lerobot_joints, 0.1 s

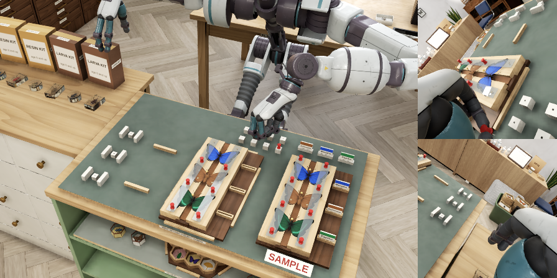R joints 36 86 35 130 87 -91 38, 540 -428 233, 0 0 -100, 100 0 0, 119, tips 21 -14 152, 30 130 154, 6 130 155. L joints 122 63 -80 131 60 -67 38, 665 170 63, 16 9 -98, -84 54 -9, 0, tips 24 -44 133, 27 -70 135, 9 -54 81. Torso joints 274. Base. Camera 1681 392 988, -69 -28 -67, -38 93 0
{"right_j1.pos": 36.3, "right_j2.pos": 86.1, "right_j3.pos": 35.5, "right_j4.pos": 129.9, "right_j5.pos": 86.5, "right_j6.pos": -90.7, "right_j7.pos": 37.6, "right_grip.pos": 100, "right_thumb_x.pos": 21.3, "right_thumb_y.pos": -13.6, "right_thumb_z.pos": 151.9, "right_index_x.pos": 29.9, "right_index_y.pos": 129.6, "right_index_z.pos": 153.6, "right_middle_x.pos": 5.8, "right_middle_y.pos": 130.3, "right_middle_z.pos": 154.5, "left_j1.pos": 122.5, "left_j2.pos": 63.3, "left_j3.pos": -80.5, "left_j4.pos": 131.4, "left_j5.pos": 60.1, "left_j6.pos": -66.8, "left_j7.pos": 37.7, "left_grip.pos": 0, "left_thumb_x.pos": 24.3, "left_thumb_y.pos": -44.5, "left_thumb_z.pos": 132.8, "left_index_x.pos": 27.2, "left_index_y.pos": -70.3, "left_index_z.pos": 134.5, "left_middle_x.pos": 8.9, "left_middle_y.pos": -53.8, "left_middle_z.pos": 81.4, "t1.pos": 273.6, "forward.pos": 0.0, "left.pos": 0.0, "turn_left.pos": 0.0}

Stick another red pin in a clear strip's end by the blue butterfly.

{"right_j1.pos": 36.4, "right_j2.pos": 86.2, "right_j3.pos": 35.5, "right_j4.pos": 129.8, "right_j5.pos": 86.6, "right_j6.pos": -90.7, "right_j7.pos": 37.5, "right_grip.pos": 100, "right_thumb_x.pos": 21.2, "right_thumb_y.pos": -13.5, "right_thumb_z.pos": 151.9, "right_index_x.pos": 30.0, "right_index_y.pos": 129.5, "right_index_z.pos": 153.6, "right_middle_x.pos": 5.7, "right_middle_y.pos": 130.2, "right_middle_z.pos": 154.5, "left_j1.pos": 124.4, "left_j2.pos": 58.2, "left_j3.pos": -80.5, "left_j4.pos": 130.0, "left_j5.pos": 58.7, "left_j6.pos": -71.7, "left_j7.pos": 43.6, "left_grip.pos": 0, "left_thumb_x.pos": 25.2, "left_thumb_y.pos": -48.8, "left_thumb_z.pos": 131.3, "left_index_x.pos": 27.6, "left_index_y.pos": -66.1, "left_index_z.pos": 132.7, "left_middle_x.pos": 8.9, "left_middle_y.pos": -54.7, "left_middle_z.pos": 80.0, "t1.pos": 272.5, "forward.pos": 0.1, "left.pos": 0.0, "turn_left.pos": 0.0}
